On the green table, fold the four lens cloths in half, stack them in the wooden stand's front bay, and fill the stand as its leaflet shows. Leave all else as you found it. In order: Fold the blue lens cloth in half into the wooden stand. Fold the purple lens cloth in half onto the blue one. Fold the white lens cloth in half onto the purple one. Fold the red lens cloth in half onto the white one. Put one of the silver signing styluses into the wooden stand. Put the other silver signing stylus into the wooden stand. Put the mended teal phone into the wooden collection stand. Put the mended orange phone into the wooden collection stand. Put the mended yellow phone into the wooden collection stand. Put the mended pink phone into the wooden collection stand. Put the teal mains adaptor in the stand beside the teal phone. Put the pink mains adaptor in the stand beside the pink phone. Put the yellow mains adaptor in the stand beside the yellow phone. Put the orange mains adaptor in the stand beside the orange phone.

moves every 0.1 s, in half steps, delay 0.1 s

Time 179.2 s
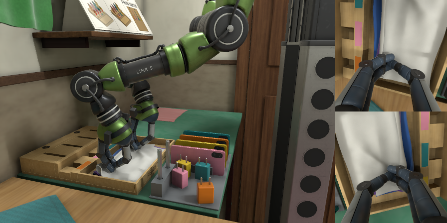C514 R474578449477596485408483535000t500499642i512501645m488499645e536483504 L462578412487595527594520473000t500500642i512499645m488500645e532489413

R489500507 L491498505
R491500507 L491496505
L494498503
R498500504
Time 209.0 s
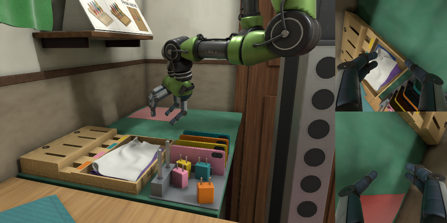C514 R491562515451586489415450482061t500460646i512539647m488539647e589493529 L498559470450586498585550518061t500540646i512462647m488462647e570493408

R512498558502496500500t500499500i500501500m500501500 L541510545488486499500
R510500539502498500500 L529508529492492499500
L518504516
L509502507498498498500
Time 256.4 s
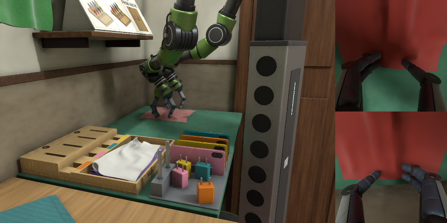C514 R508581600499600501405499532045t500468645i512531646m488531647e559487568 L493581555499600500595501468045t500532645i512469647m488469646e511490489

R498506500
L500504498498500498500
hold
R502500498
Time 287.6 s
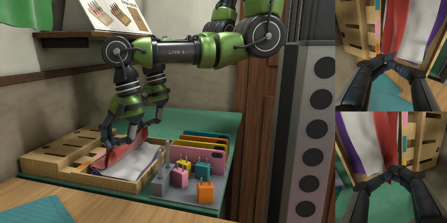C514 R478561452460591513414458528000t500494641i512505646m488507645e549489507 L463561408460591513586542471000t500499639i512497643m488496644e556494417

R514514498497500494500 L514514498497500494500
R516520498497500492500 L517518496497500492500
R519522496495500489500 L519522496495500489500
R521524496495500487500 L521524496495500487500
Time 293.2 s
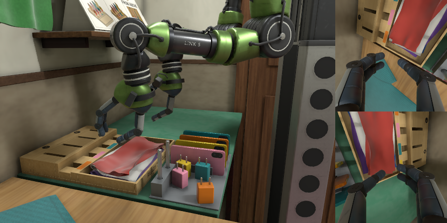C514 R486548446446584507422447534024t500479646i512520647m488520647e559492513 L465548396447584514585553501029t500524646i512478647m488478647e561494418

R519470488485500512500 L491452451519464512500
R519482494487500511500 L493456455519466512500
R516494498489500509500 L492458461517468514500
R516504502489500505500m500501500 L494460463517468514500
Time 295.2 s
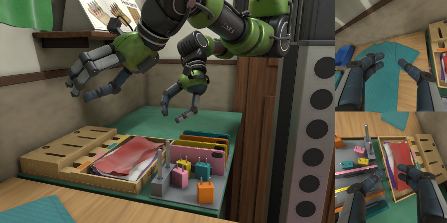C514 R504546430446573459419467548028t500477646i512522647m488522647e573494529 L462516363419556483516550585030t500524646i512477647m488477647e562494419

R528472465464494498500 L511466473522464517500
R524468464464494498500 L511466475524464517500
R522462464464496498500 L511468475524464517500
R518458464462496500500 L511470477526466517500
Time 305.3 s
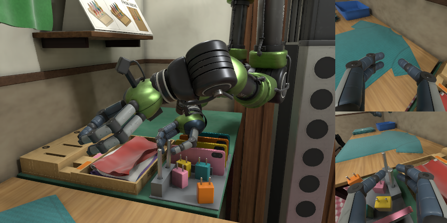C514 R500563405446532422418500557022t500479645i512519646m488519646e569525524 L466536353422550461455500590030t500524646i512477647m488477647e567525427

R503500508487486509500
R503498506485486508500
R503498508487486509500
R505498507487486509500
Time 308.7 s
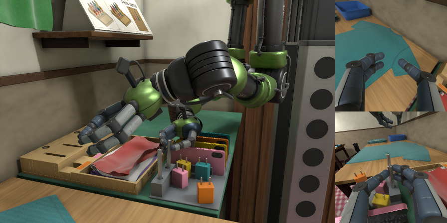C514 R501562407457516411410500544005t500488645i512510646m488511647e567525522 L466536353422550461455500590030t500524646i512477647m488477647e567525427

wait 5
R502496502t500508497i500494498m500492497
R502492502
R502486502t500509497i500493498
R504482502i500493497
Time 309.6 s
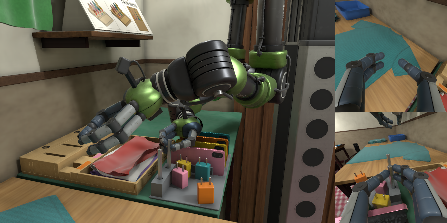C514 R501562407457516411410500544005t500488645i512510646m488511647e567525522 L466536353422550461455500590030t500524646i512477647m488477647e567525427

R504476502
R504470504t500509496
R504464504
R504458504
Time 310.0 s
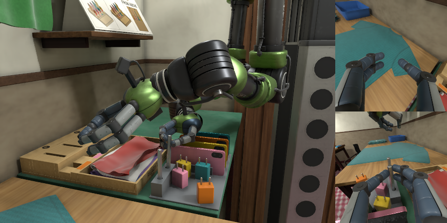C514 R501558407457516411410500544005t500488645i512510646m488511647e568525524 L466536353422550461455500590030t500524646i512477647m488477647e567525427

R502454504
R500452504500502500500
R483446508502510498500
R466444512504518498500
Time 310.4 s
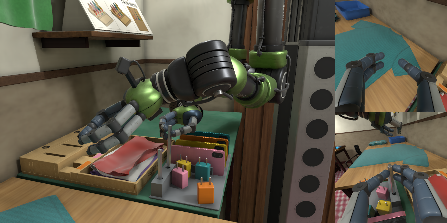C514 R501551408456516411410500544005t500488645i512510646m488511647e570525525 L466536353422550461455500590030t500524646i512477647m488477647e567525427

R448452518506524497500
R435464523506528497500
R425476528504530496500
R414482531504532498500
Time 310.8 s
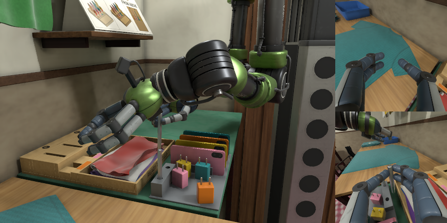C514 R492544411446520418417500555005t500488645i512510646m488511647e570525525 L466536353422550461455500590030t500524646i512477647m488477647e567525427

R404486534502532498500
R395488537502532498500
R389490538502534498500
R385492540502534500500
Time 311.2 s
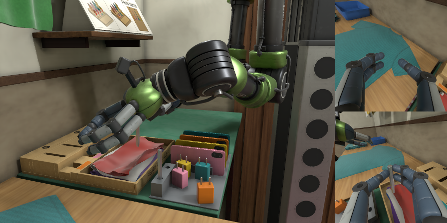C514 R476542416433522429428500569005t500488645i512510646m488511647e566525523 L466536353422550461455500590030t500524646i512477647m488477647e567525427

R385494542500534500500
R385494542500532500500
R389496540500530500500
R393496537500528500500
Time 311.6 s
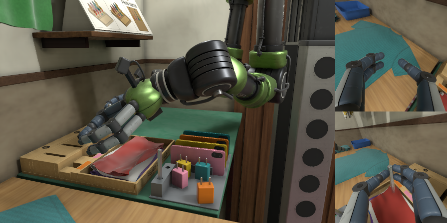C514 R456541423421522443441500581005t500488645i512510646m488511647e560524519 L466536353422550461455500590030t500524646i512477647m488477647e567525427

R400496533500526500500
R404498532500524500500
R408502528500524500500
R409504524500522500500
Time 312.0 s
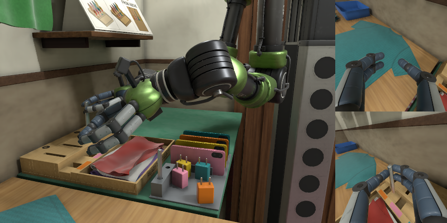C514 R439541429414522454453500588005t500488645i512510646m488511647e552522515 L466536353422550461455500590030t500524646i512477647m488477647e567525427

R411506521500522500500
R413508519500520500500
R416512517500520498500
R418514515500518498500
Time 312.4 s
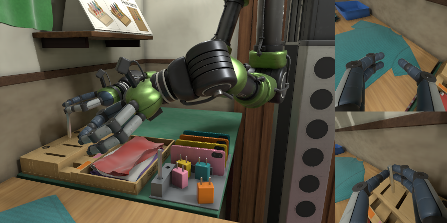C514 R425543432409522465464500593005t500488645i512510646m488511647e542519510 L466536353422550461455500590030t500524646i512477647m488477647e567525427

R424514512500516500500
R434514511502514500500
R449512509502510500500
R463508506500508500500
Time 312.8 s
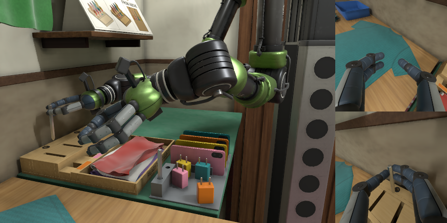C514 R412545434406523473472500596005t500488645i512510646m488511647e533514506 L466536353422550461455500589030t500524646i512477647m488477647e568525427

R479504504
hold
hold
hold
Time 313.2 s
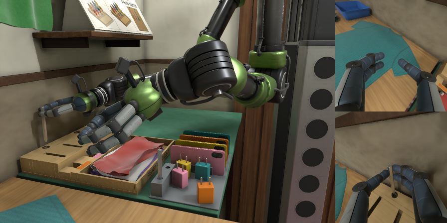C514 R408546435406523475475500597005t500488645i512510646m488511647e531513505 L466536353422550461455500590030t500524646i512477647m488477647e568525427

hold
hold
hold
R502496500
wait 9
R502502504
R502506504
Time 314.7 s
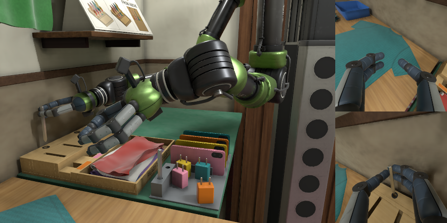C514 R408546434406523475475500597005t500488645i512510646m488511647e530513505 L466536353422550461455500590030t500524646i512477647m488477647e568525427

R499510506
R500512504
R502512504
R502514502
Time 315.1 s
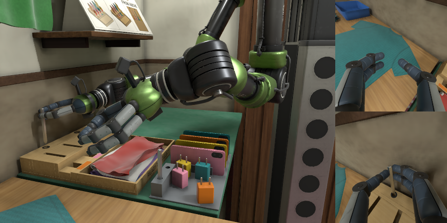C514 R408548435406523475475500597005t500488645i512510646m488511647e530512505 L466536353422550461455500590030t500524646i512477647m488477647e568525427

R502512502
R502514502
R504514502
R504514502
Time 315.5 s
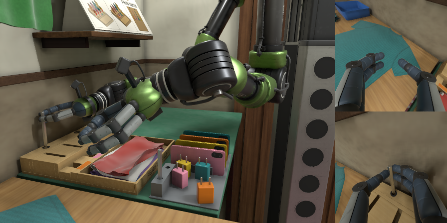C514 R408551435406523475475500597005t500488645i512510646m488511647e529512504 L466536353422550461455500590030t500524646i512477647m488477647e568525427

R504514502
R502512502
R502512502
R502512502
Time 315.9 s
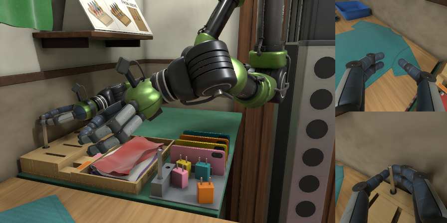C514 R408553435406523475475500597005t500488645i512510646m488511647e528511504 L466536353422550461455500590030t500524646i512477647m488477647e568525427

R502512502
R502514502
R502514502
R502514502
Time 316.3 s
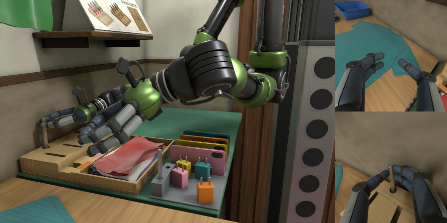C514 R408556435406523475475500597005t500488645i512510646m488511647e527510503 L466536353422550461455500590030t500524646i512477647m488477647e568525427

R502514500
R502514500
R504512500
R504512502
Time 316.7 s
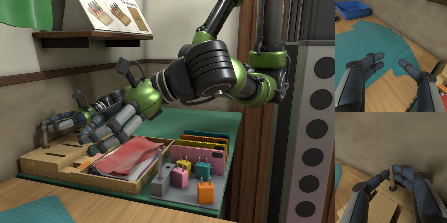C514 R408559435406523475475500597005t500488645i512510646m488511647e525509503 L466536353422550461455500590030t500524646i512477647m488477647e568525427

R504512502
R502514502
R502514502
R502514502
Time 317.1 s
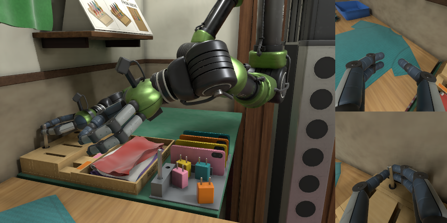C514 R408561435406523475475500597005t500488645i512510646m488511647e524508502 L466536353422550461455500590030t500524646i512477647m488477647e568525427

R502512502
R502512502
R504498502
R504496502
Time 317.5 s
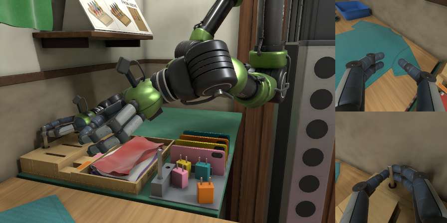C514 R408562435406522475475500597005t500488645i512510646m488511647e522507501 L466536353422550461455500589030t500524646i512477647m488477647e568524427

hold
hold
hold
hold
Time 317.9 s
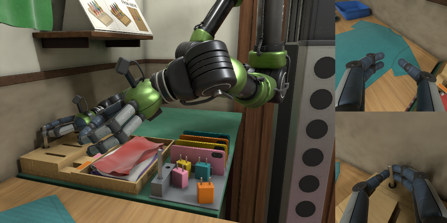C514 R408562435406523475475500597005t500488645i512510646m488511647e523507501 L466536353422550461455500590030t500524646i512477647m488477647e568525427

hold
Rt500508497m500491496
hold
hold
hold
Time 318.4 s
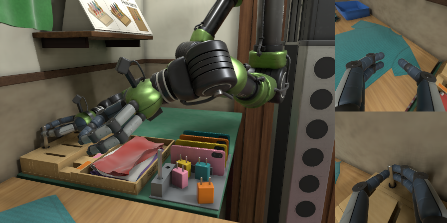C514 R408562435406523475475500597005t500488645i512510646m488510646e523507501 L466536353422550461455500590030t500524646i512477647m488477647e568525427

Rt500506498i500494498m500493498
Rt500502499i500498499m500497499
Rt500499500i500501500m500501500
Rt500498500i500502500m500502500
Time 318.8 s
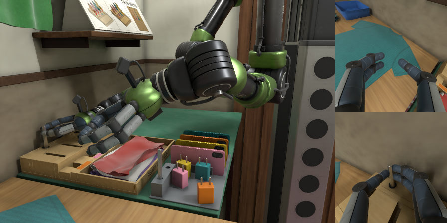C514 R408562435406523475475500597006t500487645i512510646m488511647e523507501 L466536353422550461455500590030t500524646i512477647m488477647e568525427

Rt500497500i500503500m500504500
Rt500496500i500504500m500504500
Rt500495500i500506500m500506500
hold
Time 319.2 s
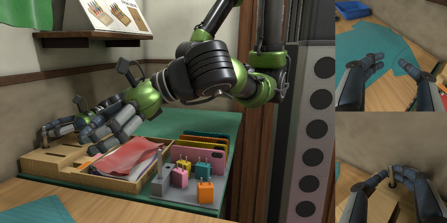C514 R408562435406523475475500597015t500483645i512514646m488515647e523507501 L466536353422550461455500590030t500524646i512477647m488477647e568525427

Ri500504500
hold
hold
hold
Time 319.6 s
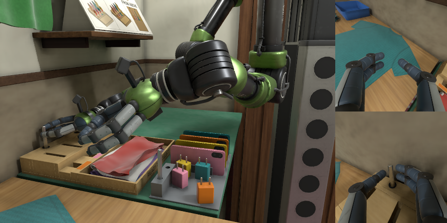C514 R408562435406523475475500597020t500481645i512518646m488518647e523507501 L466536353422550461455500590030t500524646i512477647m488477647e568525427

R508496505
R513496509
R523494513
R531490515t500499500i500501500m500501500
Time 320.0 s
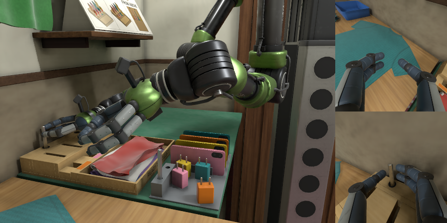C514 R409561436406523475475500597020t500481645i512518646m488518647e526509503 L466536353422550461455500590030t500524646i512477647m488477647e568525427

R545488513
R557484510
R570478504500496500500
R581470499500490500500t500499500
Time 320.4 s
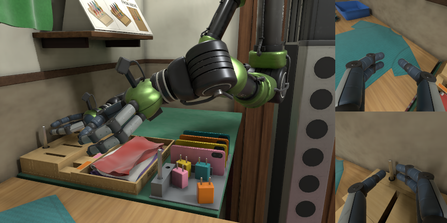C514 R417560437406523475474500597022t500480645i512519646m488519647e536516507 L466536353422550461455500590030t500524646i512477647m488477647e568525427

R594462490500482502500
R606460485500474502500
R615462480500468502500
R617466476500464502500
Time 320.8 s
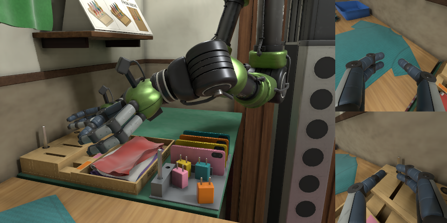C514 R433554434410523464463500593023t500479645i512519646m488519647e549522514 L466536353422550461455500590030t500524646i512477647m488477647e567525427

R616478472500464502500
R614488468500464502500
R612496466500464502500
R615500462498464502500
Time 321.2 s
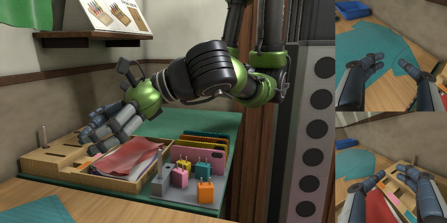C514 R452551429419522447445500584023t500479645i512519646m488519647e559524519 L466536353422550461455500590030t500524646i512477647m488477647e567525427

R613502460498466502500
R613504458498466502500
R611506458498466504500
R607506457498466504500
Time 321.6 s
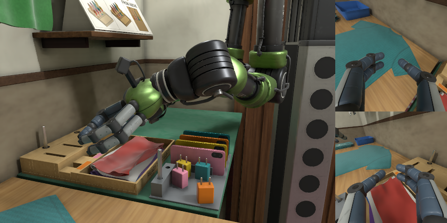C514 R470552421430521432430500572023t500479645i512519646m488519647e565525522 L466536353422550461455500590030t500524646i512477647m488477647e567525427

R601508457498470502500
R595508456496474502500
R590514453498476502500
R586518449498478502500
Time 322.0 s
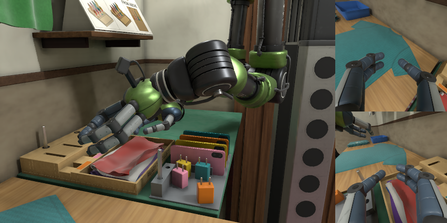C514 R486554414441519422420500560023t500479645i512519646m488519647e568525524 L466536353422550461455500589030t500524646i512477647m488477647e567525427

R579522442498482502500
R571526439498484502500
R555526442498488502500
R538524446498490500500
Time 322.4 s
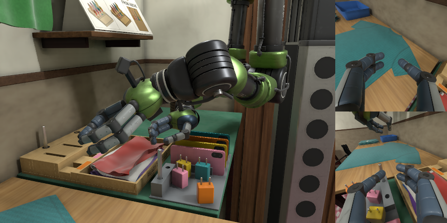C514 R497558404448518417415499553023t500479645i512519646m488519647e567525522 L466536353422550461455500589030t500524646i512477647m488477647e567525427

R519520454
R504514460
R494512467500498500500
R489508471
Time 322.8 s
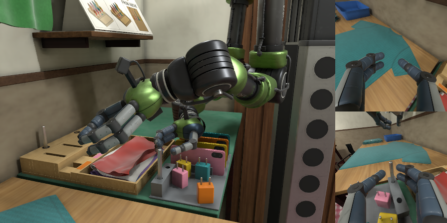C514 R499561397450517415414500551023t500479645i512519646m488519647e563524517 L466536353422550461455500589030t500524646i512477647m488477647e567525427

R486508476
R486504480
R488502485
R491500489
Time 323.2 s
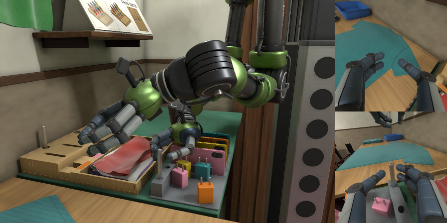C514 R496562393450517415414500550023t500479645i512519646m488519647e560523513 L466536353422550461455500589030t500524646i512477647m488477647e567525427

hold
hold
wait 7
R500500500
R498500496
